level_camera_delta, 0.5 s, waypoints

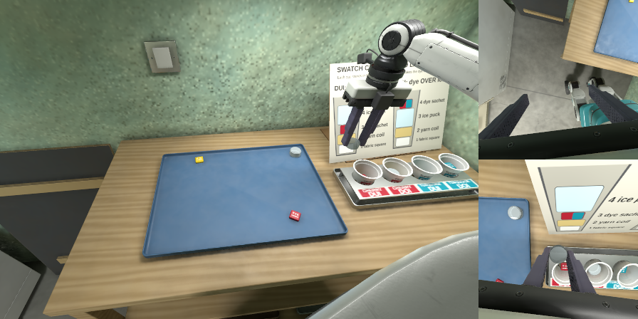R 323 377 482, -1 100 -1, 100 1 1, 36. L -373 66 26, 0 100 0, 88 0 47, 128. Base. Head -28 43. Camera 492, 0 68 73, 100 0 0

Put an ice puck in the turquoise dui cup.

R657500475500500499496 L500500500500500500500 B500500500 E500500
